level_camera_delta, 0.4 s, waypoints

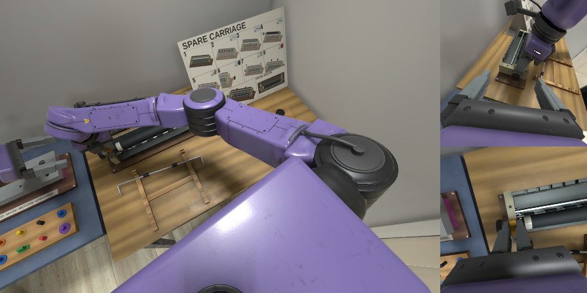R -389 595 306, -11 97 19, 87 0 49, 15. L -489 526 253, 67 50 55, 63 0 -77, 94. Base. Head -36 63. Camera 1498, 0 89 46, 100 0 0

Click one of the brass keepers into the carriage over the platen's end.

R500521502500501499485 L500500500 B500500500
